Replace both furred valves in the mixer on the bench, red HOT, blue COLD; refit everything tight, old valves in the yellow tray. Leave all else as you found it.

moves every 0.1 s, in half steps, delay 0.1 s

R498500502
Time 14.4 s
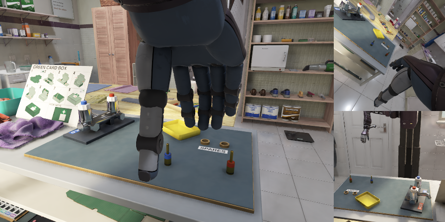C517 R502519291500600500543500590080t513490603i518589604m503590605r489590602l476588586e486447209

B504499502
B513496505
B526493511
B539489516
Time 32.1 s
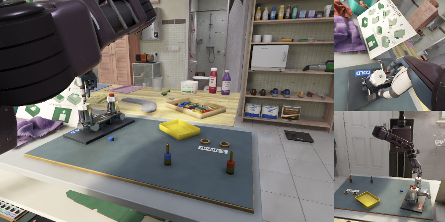C517 R422546442500600500476500597053t512507604i520572605m505572605r492534556l482532550e481481380

R489506504
hold
hold
hold
R500514498
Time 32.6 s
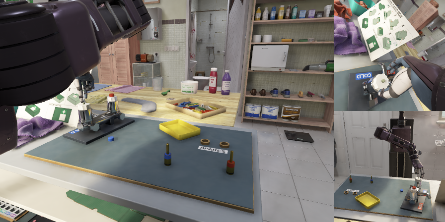C517 R420547444500600500476500597053t512507604i520572605m505572605r492534556l482532550e478482382

R500528498t500506500i500495500m500495500
R500538498
R498534500t500506500i500495500m500495500
R498524498t500504500i500495500m500495500
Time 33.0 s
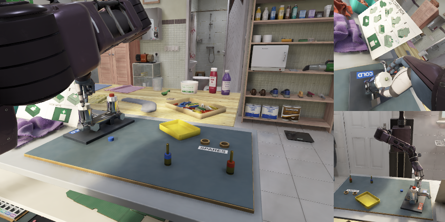C517 R420553444500600500476500597043t512512604i520567605m505568605r492534556l482532550e478486383

R498510498t500504500i500495500m500495500
Rt501500500i500495500m500499500
Rt501505500i500498500m500497499r500500499
Rt501517497i499493499m500491498r500500498l500500498
Rt502528492i499487497m499486496r500500497l501500498
Rt502529491i498486496m499486495l501500498
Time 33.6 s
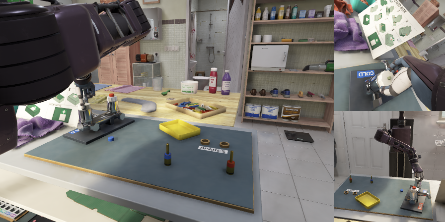C517 R420554444500600500475500597038t513514605i520564605m506565605r492534555l482532550e478487383

R500496498t503530491i498484497m499483495r500500498l501500498
R500488498i498484497r500500498
R500482498r500500498l500500498
R500476498r500500498l500500498
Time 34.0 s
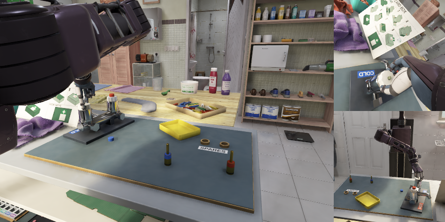C517 R420554444500600500475500597036t513516605i520563606m504564605r492534552l483533547e478487383

R500470498
R498466498t501530490r500500498l500500498
R498466498e497476494
R500460498
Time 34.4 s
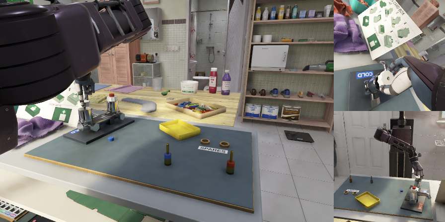C517 R420549444500600500476500597035t513515605i520563606m504564606r492533550l482533545e478484382

R499464496r499501499l500501499
hold
hold
Rt501530490m501484495r500501499l500501499
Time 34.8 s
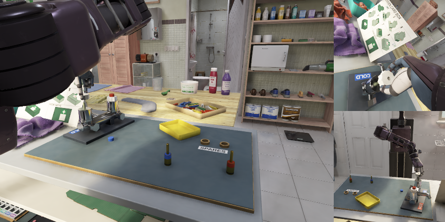C517 R420544443500600501476499597035t513515605i520563606m504564605r491534548l482533544e478481381

hold
R497498496t501528491i499485496m500485495r500501499
R491492485t502527492i499487496m499486495r500501499l500501500
R484488470500498498500t502525493i498488497m499487496
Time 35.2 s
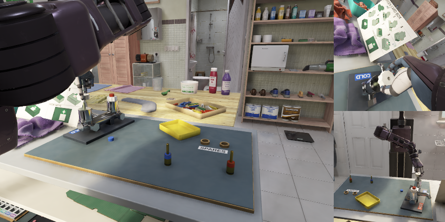C517 R420544443500600500476500597035t512515604i520563605m506564606r492535548l482534543e478481381

R474502448500492498500t502524493
R466530429500486500500t502524494i498489498m500488496
R461560422500482500500t502523494
R463580425500480500500e494532511
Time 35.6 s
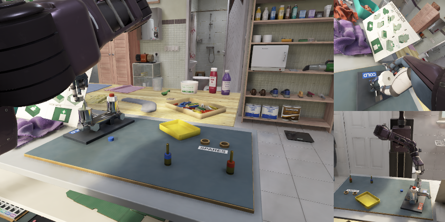C517 R416545435500600500471500596036t512515604i519563605m505564605r492536547l482535543e479479381

R467592433498480500500i499489498m500489497
R470596440498480500500
R474598450498482500500e495586515
R480596461500484500500e500596510
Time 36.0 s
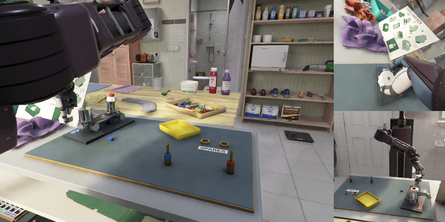C517 R410562422500600500459500591036t512515604i520563605m505564605r492536547l482535543e478488383

R487580474500488500500
R493564485t501517497i499492499m500491498
R497544494t500506499i500497499m500497499
R497534496t500499500i500501500m500501500e502540498
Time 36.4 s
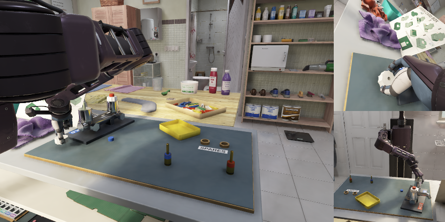C517 R407578417500600500451500587036t512515604i520563605m505564605r492536547l482535543e478503384

Rt500497500i500503500m500503500
R500506498t500496500i500505500m500505500
R500500500t501491500i500510500m500509500r500500503l501498502
Rt501494500i500506500m500505500r500499503l500499502
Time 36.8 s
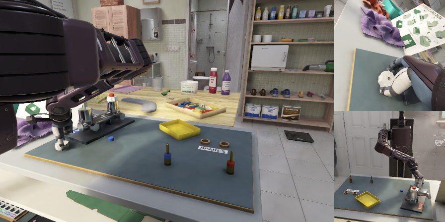C517 R407582416500600500452500587045t512511604i520567605m505569605r492536547l482535543e478508384

Rr500498506l500499505
R498490498r500499504l500499504
R498476498t500501500r500500503l500500502
R500452502t500498500i500503500m500502500r500500502l500500501
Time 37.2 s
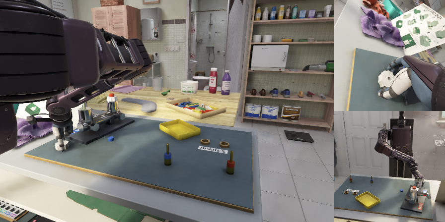C517 R407582416500600500452500587054t513506604i520572605m505573605r492534553l482533547e478508384

R503432506500504500500l500500501
R507412517500510500500i500502500e507430497
R511404526500516500500r500500501l500500501
R518400541500518500500l501500501
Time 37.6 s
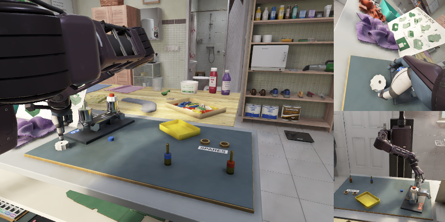C517 R408568419500600500455500589058t513504604i520575605m505574605r492534555l482533549e480496384

R524404552500520500500
R530414563500520498500
R534426571500518500500e500456492
R534446573502516500500
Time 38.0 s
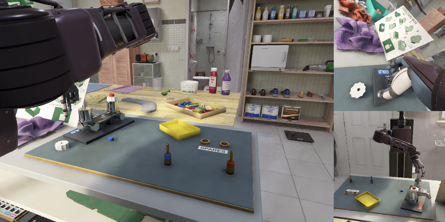C517 R413551429500600499467501594058t513504604i520575605m505574605r492534555l482533550e481486382

R534468571502514500500
R525492556500510500500
R518508539500506500500
R508514521
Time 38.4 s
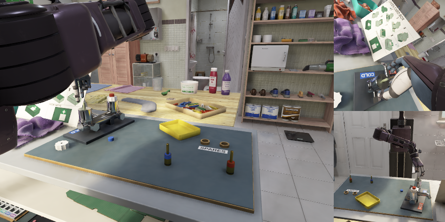C517 R419545442500600499475501597058t513504604i520575605m505574605r492534555l482533550e480486382

hold
R500502500
hold
hold
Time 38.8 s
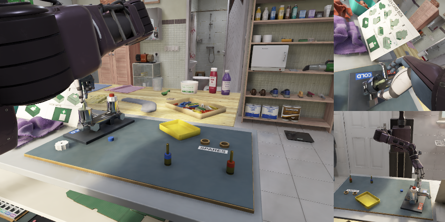C517 R420547444500600500475500597058t513504604i520575605m505574605r492534555l482533550e480487382

R498512498
R498526498
R498544498
R498552498t500505500i500495500m500495500
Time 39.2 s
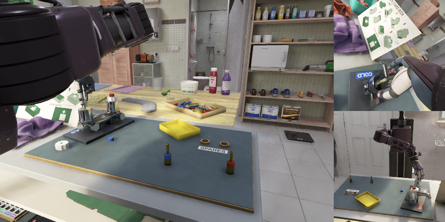C517 R420551444500600500475500597058t513504604i520575605m505574605r492534555l482533550e480490383

R500550498
R500540498t500505500i500495500m500495500e496518503
R498522498t500505500i500495500m500495500
Rt500504500i500495500m500495500
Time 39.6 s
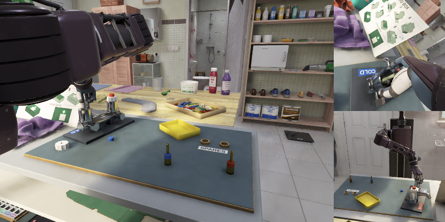C517 R420560444500600500476500597047t513509604i520569605m505569606r492534555l482533550e479494384

R497500496t500499500i500495500m500498500
Rt500504500i500499500
Rt501511499i500497500m500496499r500500498l500500499
Rt501517498i499494499m500493498l500500498
Ri499493499r500500497
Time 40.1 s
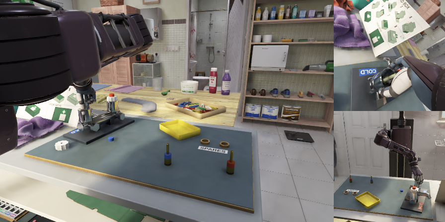C517 R420560443500600500475500597044t513511604i520567605m505567605r492534554l482533549e479494384

R498492500t501516498i499491499m500491498l500500498
R498480500r500500498l501500498
R498464498r500500498
R499452496r500500498l500500498
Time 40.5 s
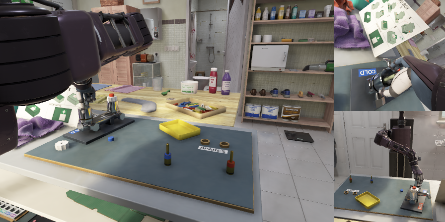C517 R420558444500600500475500597043t513511605i520566605m505567605r492534552l483533546e479493384

R500444498
R498436498r500500498l500500498
R498438498
R498446498
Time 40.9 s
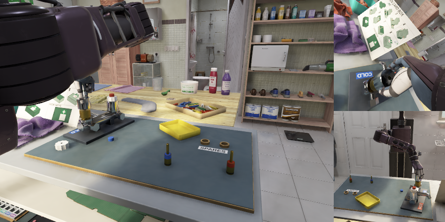C517 R420546444500600500475500597043t513511605i520566605m505567605r492534549l482533544e480486382

R500464498r500501498l500501499e497476496
hold
R498494498
hold
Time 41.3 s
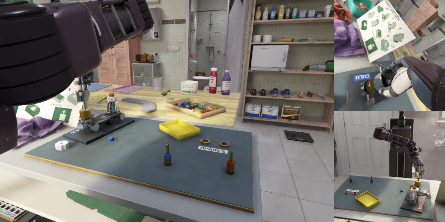C517 R420541444500600500475500597043t513511605i520566605m505567605r492535547l482534543e480483382

Rr499501499l500501500
R499496496
R505490485
R512486467
R523500441
R534522420
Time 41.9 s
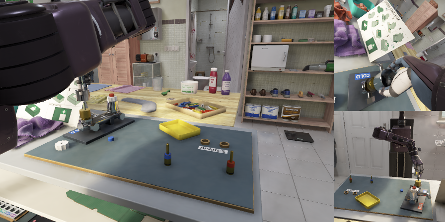C517 R422540440500600500476500597043t513511605i520566605m505567605r491536547l482535543e484481380

R539552413
R537572416
R532588423e546542487
R529594429498500500500e539554491
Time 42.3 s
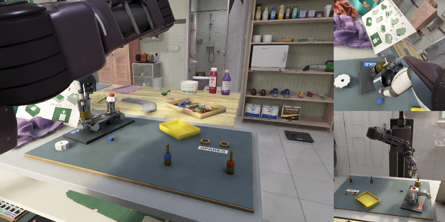C517 R428548426500600500476499597043t513511605i520566605m505567605r491536547l482535543e493484377

R523598441e531564494
R517596452e526572495
R512584467e516564497
R506568480500500500500t500513499i500494500m500494499e506552501
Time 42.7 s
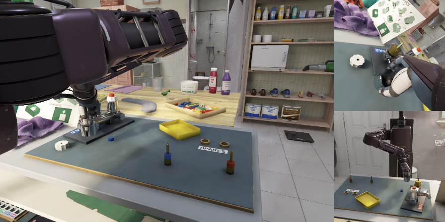C517 R433566415499600500476500597043t513511605i520566605m505567605r491536547l482535543e500495375

R501546494t500504500i500498500m500498500
R497534496t500499500i500501500m500501500
R498516498t500497500i500503500m500503500
R498506498t500495500i500505500m500505500
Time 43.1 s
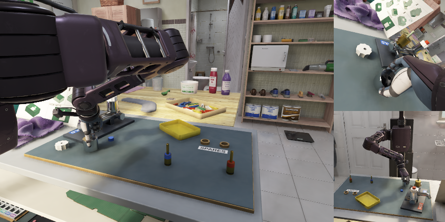C517 R434578412499600500476500597046t513509605i520568606m505568606r491536547l482535543e500504375

Rt500493500i500507500m500507500r500500503l501498502
Rt500496500r500499503l500499502
Rt500499500m500503500r500499506l500499505
R498490500r500500504l500499504
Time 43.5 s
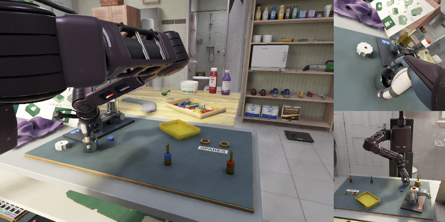C517 R434578412499600500476500597058t512503605i520574606m505574606r491535549l482534544e500505375

R498474500r500500503l500500502
R497452505500504500500t500504500i500496500m500496500r500499503l501499503
R492432512500508500500e491446504
R484418525500518500500
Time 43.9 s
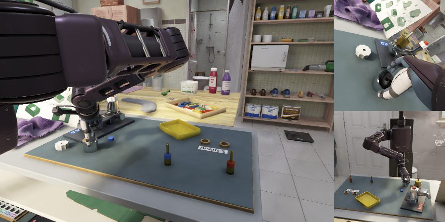C517 R434574413499600500476500597057t512504605i520574606m505574606r491534554l482533548e501502375

R477410541500528500500t500506500i499498500m500497499l500501500
R472410554500536498500t500501500i500499500m500499500
R468412565500538498500t501510499i500495499m500494499r500500499l500500499e439444520
R463422572500538498500t500498500i500500499m500501500r500501500l501500500
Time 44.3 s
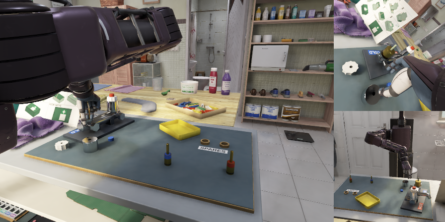C517 R431558420499600500492500600048t513510605i520570606m505570605r491534555l482533550e495491377

R460430579500538498500t500497500i500501500
R460450581502536498500r500500501e411476523
R464478576502530500500e415496522
R470504559502520500500
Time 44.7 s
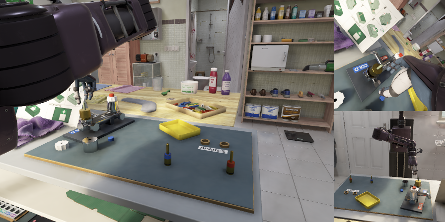C517 R424544435500600499517501598049t513509605i520570605m505571605r491534555l483533550e479483382

R481518538502512500500
R491520518
hold
hold
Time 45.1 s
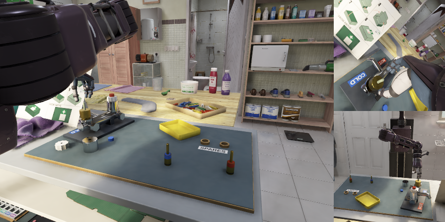C517 R420547444500600500527500596050t513508605i520570605m505571605r492534556l483533550e470487384

hold
R500514500500500500500e505528505
R500530500e509548506
R500550500e508570509
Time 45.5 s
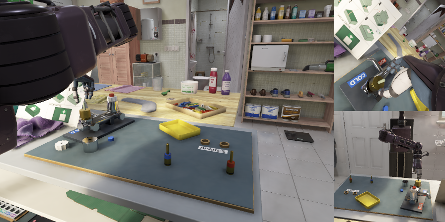C517 R420548444500600500527500596050t513508605i520570605m505571605r492534556l483533550e470488385

R500558500t500505500i500495500m500495500e507570505
R498556498e503562504
R498546498t500505500i500495500m500495500
R498526498t500504500i500495500m500495500
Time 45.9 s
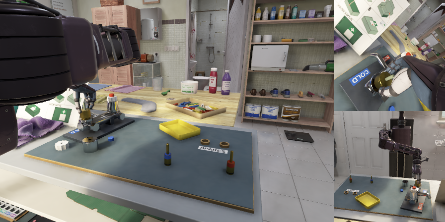C517 R420560444500600500527500596041t513512605i520566605m505566605r492534556l483533550e471502386

Rt500504500i500495500m500495500e500518500
Rt500499500i500495500m500495500
Rt500507499m500497499r500500499
Rt502525494i499488498m500489497r500500498l500500498
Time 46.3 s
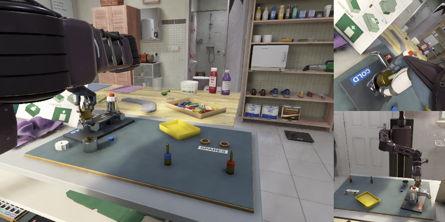C517 R420561444500600500527500596037t513513605i520563606m505563605r492534556l483533550e471504386

Rt504539485i498481494m500483493r500500497
Rt505542482i497479493m500480492l500500498
R500500498500482500500t505542481i497476492m499478491r500500498l500500498
R498500498500450500500r500500498e537484493
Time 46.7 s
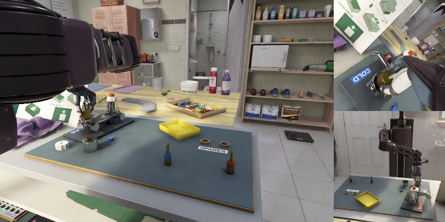C517 R420561444500600500527500596033t513516604i521562605m505562605r492534553l482533548e471505386

R500500498500422500500r500500498l501500498
R500500498500408500500r500500498
R500500498500408500500
R498500498500406500500r500500498l500500498
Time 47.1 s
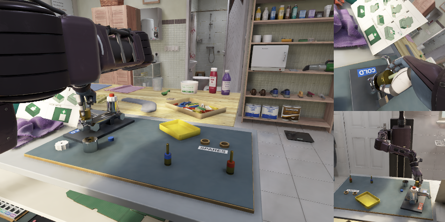C517 R420561444500600500470500596032t514517604i522561605m503561605r492533550l483533546e482503383

R498500498500406500500
R498500500500408500500
R498500500500426502500
R498500498500456502500r500501499l500501499
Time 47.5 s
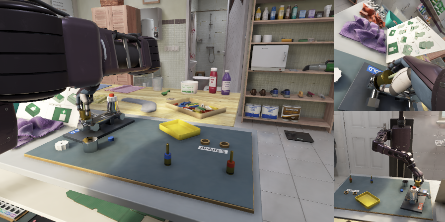C517 R420561444500600500427501568032t514516605i522561605m503561605r492533549l482533544e484506382

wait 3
R498498498t501533488i496482495m501484495r500501499l500501500
Rt500512498i499494499m501494499r500501500l500501500
Rt500499500i501501500m500501500r500499500l500499500
R498498500502502498500t501497500i501503500m500503500r500499500l500499500
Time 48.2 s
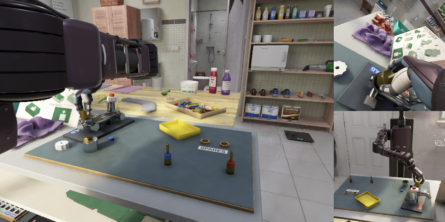C517 R420561444500600500419500558034t514515605i521562606m503562605r492535548l482535543e484509382

R493498505502512500500t500496500i501505500m499504500
R486496511500520500500t499484499i500516500m500516500r500500503l500499503
R482496514500526500500t499472497i499525499m501525500r500499503e481480508
R482496514500524500500t499473495m502521500r500500506l501499505
